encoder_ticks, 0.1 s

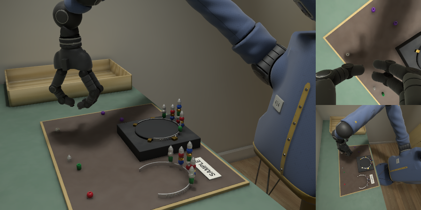R joints 136 18 -127 92 -69 43 2, 800 -93 890, -1 1 -100, -90 43 1, 17, tips 0 -20 158, 15 19 160, -15 19 160. Torso joints 335. Base. Camera 767 856 1262, -20 -91 -37, -98 22 0
3593,2255,600,3091,1261,2536,2076,17,0,-20,158,15,19,160,-15,19,160,335,0,0,2048

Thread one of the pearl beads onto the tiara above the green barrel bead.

3559,2246,570,3042,1278,2518,2041,17,0,-20,158,15,20,161,-15,19,160,337,0,0,2048
